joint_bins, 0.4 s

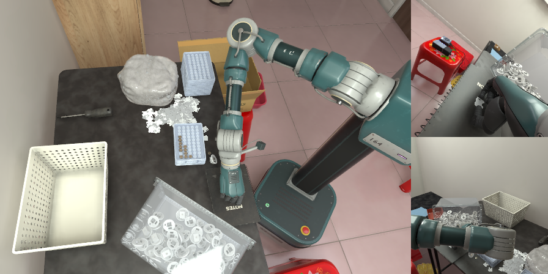R joints -38 82 4 119 85 -27 -28, 371 -281 8, 3 3 -100, 70 71 4, 9, tips 17 29 106, 18 62 108, 6 44 74, -10 40 65, -21 39 59. Torso joints 611. Camera 731 -259 949, -45 -21 -87, -56 82 10

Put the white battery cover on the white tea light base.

130 128 125 128 127 129 129 0 128 128 128 129 127 129 128 128 126 128 128 126 128 128 126 128
